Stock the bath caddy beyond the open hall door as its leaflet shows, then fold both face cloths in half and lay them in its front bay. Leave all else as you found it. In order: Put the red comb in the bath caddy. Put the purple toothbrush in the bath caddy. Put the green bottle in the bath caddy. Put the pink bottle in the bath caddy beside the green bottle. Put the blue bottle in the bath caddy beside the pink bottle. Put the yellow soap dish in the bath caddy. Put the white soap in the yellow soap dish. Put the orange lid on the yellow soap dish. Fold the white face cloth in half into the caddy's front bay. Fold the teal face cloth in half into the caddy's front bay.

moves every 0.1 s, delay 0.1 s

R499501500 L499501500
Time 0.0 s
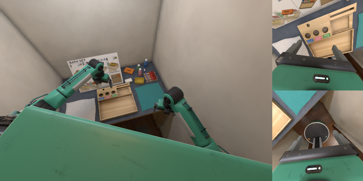C557 R542668313500600500597500475110e590648243 L434680375499600500597501476110e383625299 E513557

L501501500500501500500
L507504498501504499500e504506496
L517507494503509498500e510514490
L528511489505515497500e517523483
L536513485508520496500e524530476
L540513482510522496500e530535467
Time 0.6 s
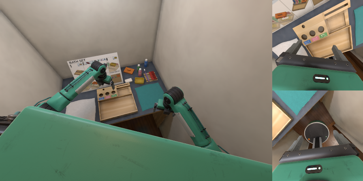C557 R542668313500600500597500475110e590648243 L443683372503600505592499460110e390633293 E513557

L540512478511523497500e535536459
L535510476512523498500e538535453
L527508475512521499500e539532447
L518505475512518501500e540527444
L508504475511515504500e539520444
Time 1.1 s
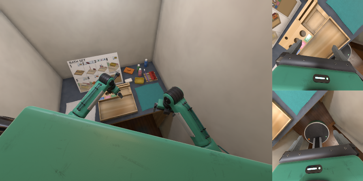C557 R542668313500600500597500475110e590648243 L461687360513597521569507428110e409650268 E513557

L499504476509511506500e534514448
L493503479507509506500e529509455
L491503483505506505500e523505464
L492502489503504504500e517502475
L496502495e509501488
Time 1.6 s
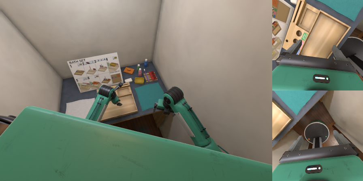C557 R542668314500600500597500475110e590648243 L460688349509594532554523419110e422655247 E513557

L498502499501500501500
hold
hold
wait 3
L498502501
hold
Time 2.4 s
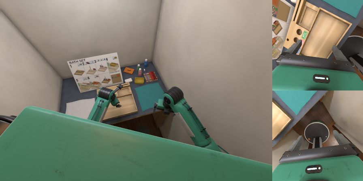C557 R542668314500600500597500475110e590648243 L459688349508594534553524419110e423655246 E513557

hold
hold
R496512508e508495508
R492524516e508494513
R489537525
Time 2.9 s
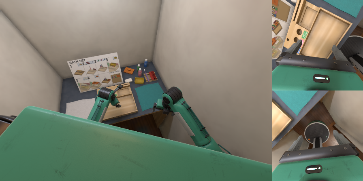C557 R541673317500600500597500475110e592647246 L459689349508594534553525419110e423655246 E513557

R486543528
R487539525500499500500 L499501501
R490529518
R495516510
R497506504
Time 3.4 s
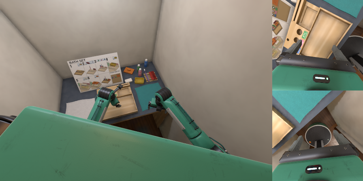C557 R536689327500600500597499476110e586647251 L459689349508594534553524419110e423655245 E513557

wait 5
R499501501
hold
hold
hold
B503501503
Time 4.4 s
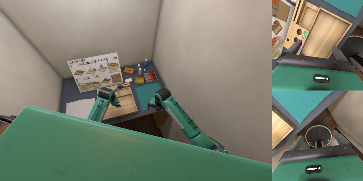C557 R536689327500600500597500476110e586647251 L459689349508594534553524419110e423655246 E513557

B510504512
B521509525
B533515538
B542519548
B550523557
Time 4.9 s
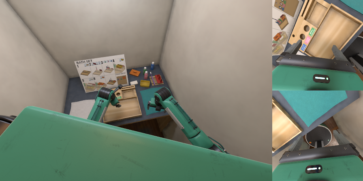C557 R535689328500600500597500476110e585647252 L458688349508594534553525419110e422655247 E513557

B555526564
R499501500 B558527568
B558527568
B557527567
B552525562
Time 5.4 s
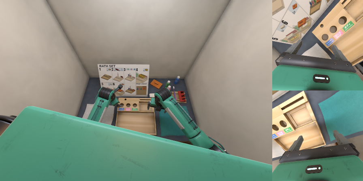C557 R536689327500600500597500476110e586647250 L459689348508594533553524419110e423655244 E513557

B546522554
B537517544
B527512532
B516506519
hold
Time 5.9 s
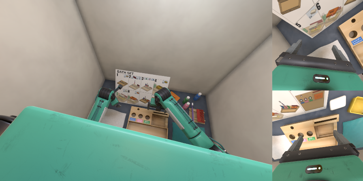C558 R536689326501600500597499476110e587647249 L459689348508594533553524419110e424655243 E513557

hold
hold
hold
hold
hold
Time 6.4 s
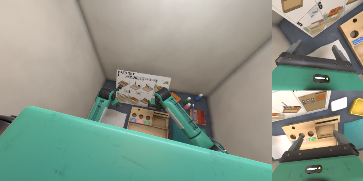C557 R536689327500600500597500476110e586647250 L459689348508594533553524419110e424655245 E513557

hold
hold
E493500
E470500
E438500
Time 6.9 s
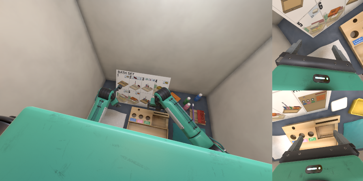C557 R533689328500600500598500479110e586647253 L456689347507594534555524420110e423655243 E512557

E407500
E390500
E393500
E418500
hold
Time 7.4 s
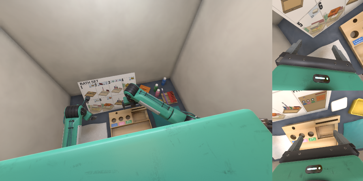C557 R482689333500600500596500528110e564647293 L405689313490594533587524456110e426655206 E483557

hold
hold
hold
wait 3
R501501500
R504501506
